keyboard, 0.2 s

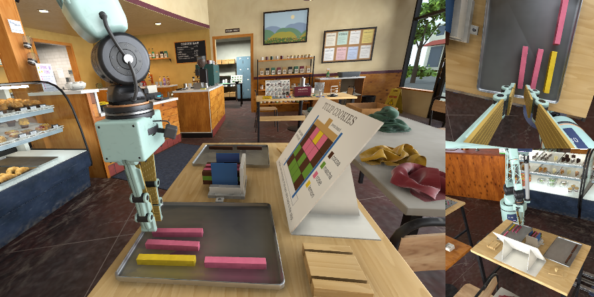R -184 311 425, 0 100 0, -7 0 -100, 25. Base. Camera 367, -2 33 94, 100 5 0

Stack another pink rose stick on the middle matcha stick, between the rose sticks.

> f13
